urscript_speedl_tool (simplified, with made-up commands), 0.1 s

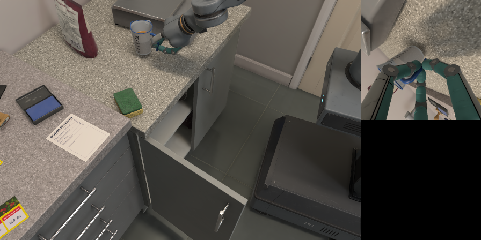R -66 630 772, -56 75 36, -16 33 -93, 5, tips 0 -8 146, 9 6 146, -10 6 146. Camera 1467, 0 80 60, 100 0 0

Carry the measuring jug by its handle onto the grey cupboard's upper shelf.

speedl(in_tool([-0.012, -0.007, -0.016, -0.01, -0.04, 0.02]), a=5)
rq_move(255)
set_thumb([0.000, 0.000, 0.000])
set_index([0.000, 0.000, 0.000])
set_middle([0.000, 0.000, 0.000])
